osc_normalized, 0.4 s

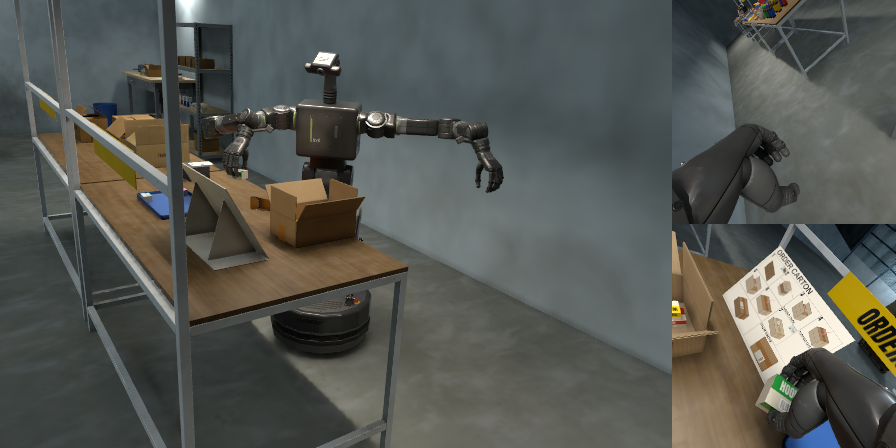R 522 -258 978, 0 0 -100, 97 -22 0, 40, tips 15 15 124, 21 70 125, 4 70 125, -12 70 122, -27 68 110. L 408 694 979, -6 -5 -100, -76 -64 7, 40, tips 15 -19 124, 21 -74 126, 4 -75 125, -13 -75 121, -27 -77 109. Base. Camera 2499 445 1491, -93 -15 -32, -17 98 5

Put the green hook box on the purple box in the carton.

[-0.049, 0.571, 0.132, -0.003, -0.001, 0.341, 0.48, 0.000, 0.000, 0.000, 0.000, 0.000, 0.000, -0.001, -0.006, -0.005, 0.000, 0.000, 0.000, 0.005, -0.001, -0.006, 0.000, 0.000, 0.000, 0.000, 0.000, 0.000, 0.16, 0.000, 0.000, 0.000, 0.000, 0.000, 0.000, 0.000, 0.000, 0.000, 0.000, 0.000, 0.000, 0.000, 0.000, 0.000, 0.000, 0.000, 0.000]
